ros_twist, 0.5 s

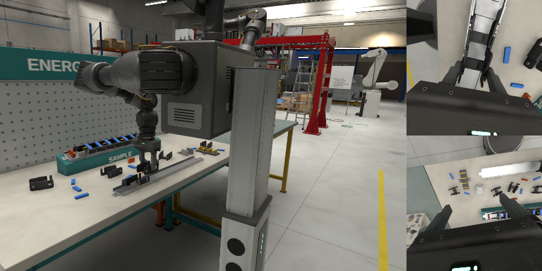R 326 -490 444, 0 0 -100, 0 100 0, 110. L 361 -34 75, 0 0 -100, 100 -10 0, 57. Base. Camera -346 802 476, 45 -86 -23, -88 -47 4

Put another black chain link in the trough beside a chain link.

right_twist: {linear: {x: 0.000, y: 0.000, z: 0.000}, angular: {x: 0.00, y: 0.00, z: 0.00}}
right_gripper: {position: 0.110}
left_twist: {linear: {x: -0.001, y: 0.000, z: -0.047}, angular: {x: 0.00, y: 0.00, z: -0.02}}
left_gripper: {position: 0.048}
cmd_vel: {linear: {x: 0.000, y: 0.000}, angular: {z: 0.000}}
